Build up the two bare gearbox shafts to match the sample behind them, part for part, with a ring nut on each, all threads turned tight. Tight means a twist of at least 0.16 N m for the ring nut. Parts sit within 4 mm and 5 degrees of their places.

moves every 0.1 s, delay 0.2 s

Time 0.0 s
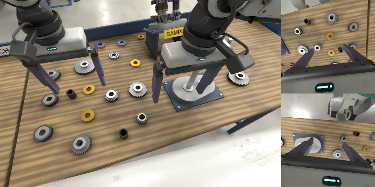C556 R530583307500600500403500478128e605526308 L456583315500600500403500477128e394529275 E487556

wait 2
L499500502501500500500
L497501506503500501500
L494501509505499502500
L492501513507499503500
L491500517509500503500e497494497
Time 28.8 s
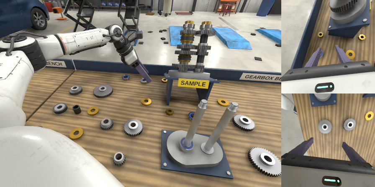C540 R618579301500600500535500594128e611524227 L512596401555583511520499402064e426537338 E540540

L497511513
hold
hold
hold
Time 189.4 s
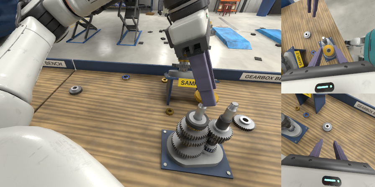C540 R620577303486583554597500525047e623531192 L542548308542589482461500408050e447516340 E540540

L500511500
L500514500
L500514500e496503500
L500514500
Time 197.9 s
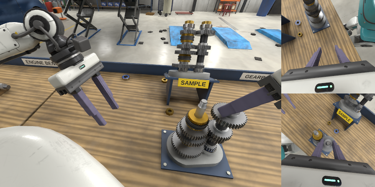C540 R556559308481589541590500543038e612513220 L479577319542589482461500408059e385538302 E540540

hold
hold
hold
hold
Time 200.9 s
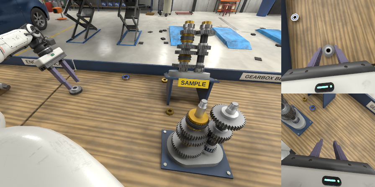C540 R619577303481589541590500543046e621529202 L419600390544589490478500402054e401537322 E540540

L500514501
L500514501
L500509501
L500505501
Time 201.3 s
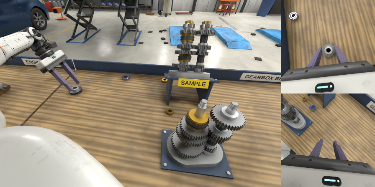C540 R619577303481589541590500543046e621529202 L419604390545589490478500402054e401537323 E540540

hold
hold
L499500499500499500460
L500500500500499500460
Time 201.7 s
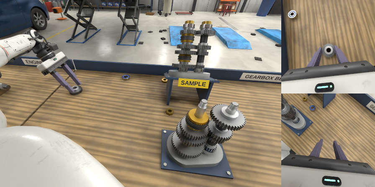C540 R619577303481589541590500543046e621529202 L419606391545589490478500402054e402537323 E540540

L500500500500500500460
hold
hold
L500500500500500500462
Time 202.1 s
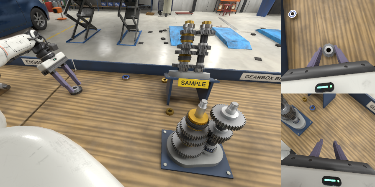C540 R619577303480589541590500543046e621529202 L419606390545589491479500402046e402537323 E540540

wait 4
L500486500
L502473499
L510465494
L519464488
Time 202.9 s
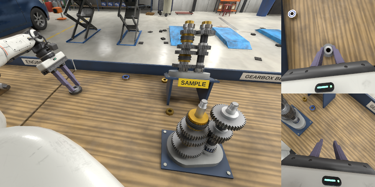C540 R619577303481589541590500543046e621529202 L419602390544589490479500402038e401537322 E540540

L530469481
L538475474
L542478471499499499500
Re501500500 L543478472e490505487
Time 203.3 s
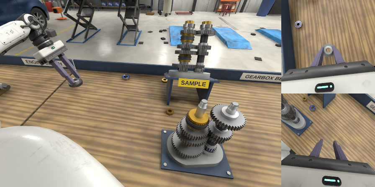C540 R619577303480589541590500543046e621529202 L427590385544590491479500402038e395536317 E540540

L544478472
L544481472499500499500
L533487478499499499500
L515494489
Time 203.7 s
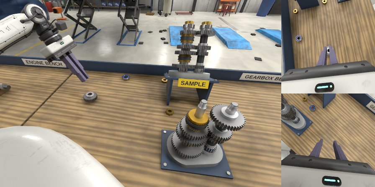C540 R619578303480589541590500543046e621530202 L448580372544589492480501402000e390537310 E540540

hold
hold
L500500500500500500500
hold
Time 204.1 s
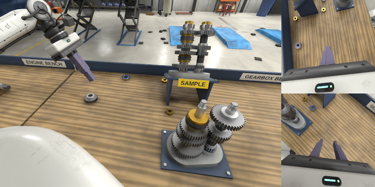C540 R619578303480589541590500543046e621530202 L454577367544589492481500402000e389537309 E540540

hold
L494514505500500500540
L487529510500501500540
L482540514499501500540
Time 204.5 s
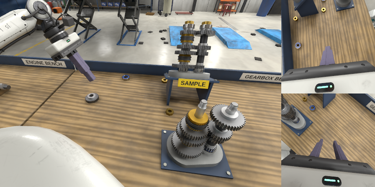C540 R619578303480589541590500543046e621530202 L454578368544589492481501402000e389537309 E540540

L481543515500501500540
L483538513500502500540
L487529510500501500540
L493516506
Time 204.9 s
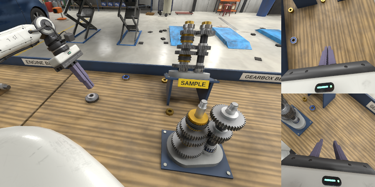C540 R619578303481589541590500543046e621530202 L446595373544589490479500402025e390537310 E540540

hold
L500500500501500500500
hold
hold
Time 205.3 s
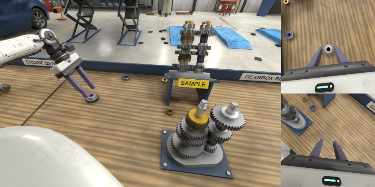C540 R619578303481589541590500543046e621530202 L443601375545589490479499402054e391537311 E540540

L502507500
L504513500
L504513499
L502509500
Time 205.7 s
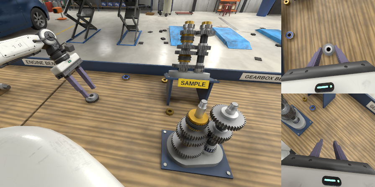C540 R619578303480589541590500543046e621530202 L444602376545589491479500402054e390537311 E540540

L500505500
hold
hold
L500500500500500500460
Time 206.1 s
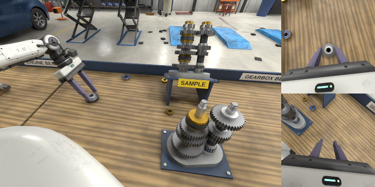C540 R619578303480589541590500543046e621530202 L445606375545589490479500402054e391537311 E540540

L500500500500500500460
L500500500500500500460
hold
L500500500500500500460
L500500500500500500490
L500500500500500500490
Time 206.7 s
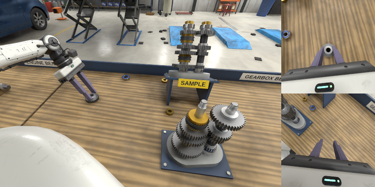C540 R619578303480589541590500543046e621530202 L445606375545589490479500402038e391537311 E540540

L500500500500500500490
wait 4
L500487500
L501473499
L508465496
L516463490
L527467482500499500500e499502496
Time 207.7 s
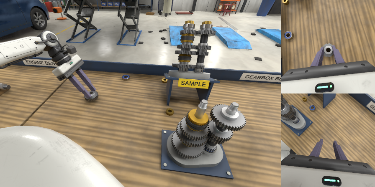C540 R619578303481589541590500543046e621530202 L445601375544589490479500402038e390537310 E540540

L536471475e499503497
L539474473e500502500
L539474473
L539474473499499499500
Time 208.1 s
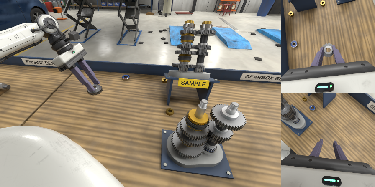C540 R619578303480589541590500543046e621529202 L456587368544590491480500402038e389537309 E540540

L540473473
L540474473
L540474473500499499500
L539474473
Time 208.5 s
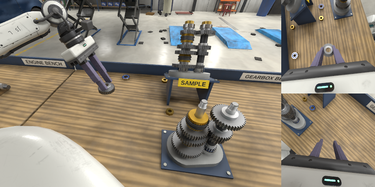C540 R619578303481589541590500543046e621529202 L473576356544589492481500402038e391537311 E540540

L539474473
L539474474
L539474474499499499500
L539474473e527484521
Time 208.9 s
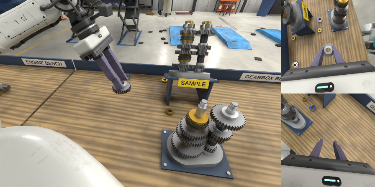C540 R619578303481589541590500543046e621529202 L490565344544589492482500402038e398534319 E540540

L539474473500499500500e530480521
L540475473e533479520
L540476473500499499500
L541479472
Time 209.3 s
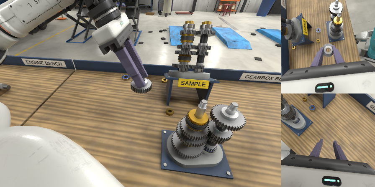C540 R619578303481589541590500543046e621530202 L507555333544589492484500401038e410527329 E540540

L542483471500499499500
L543489471
L542493471500499499500e542480506
L535497476e535482502
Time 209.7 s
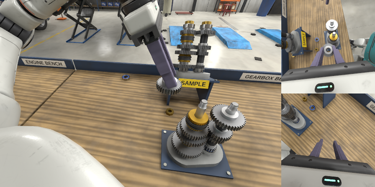C540 R619578303481589541590500543046e621529202 L525546320544589493485500401038e428518336 E540540

L526499482
L514499490
hold
hold
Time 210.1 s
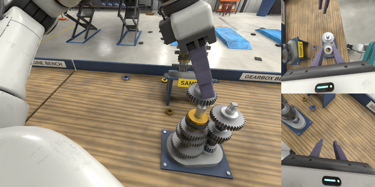C540 R619578303481589541590500543046e621530202 L540545310545589494486500401038e444511338 E540540

hold
hold
L500506500
L500512501
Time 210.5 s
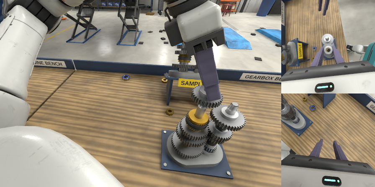C540 R619578303481589541590500543046e621530202 L542545309545589494486500401038e445510338 E540540

L500515501
L500516500
L500518499
L499519500
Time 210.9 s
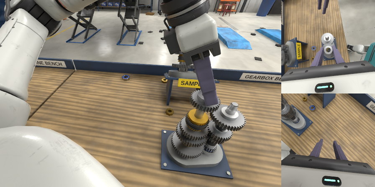C540 R619578303480589541590500543046e621530202 L542549309545589494486500401038e444512338 E540540

L500519500
L500517500500500500510
L500510500500500500508
hold
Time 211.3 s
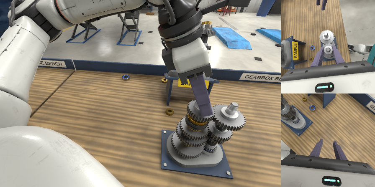C540 R619578303481589541590500543046e621530202 L542559309545589494486500401038e443517340 E540540

hold
hold
hold
hold
